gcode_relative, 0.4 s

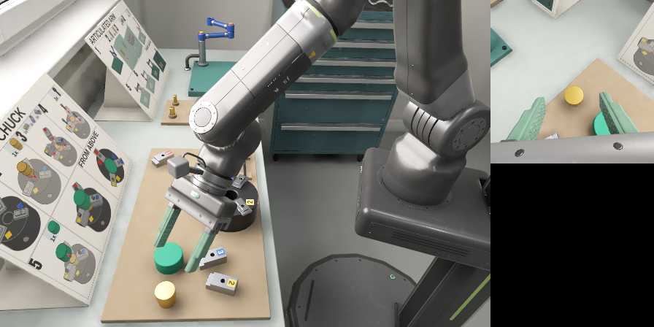R 475 385 124, 23 62 -75, 94 -34 0, 67. Base. Camera 275 678 602, 22 -74 -64, -95 -31 4

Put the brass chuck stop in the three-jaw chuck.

G91 G1 X0.9 Y2.8 Z-32.2 A-0.3 B-0.1 C0.0 S67.0
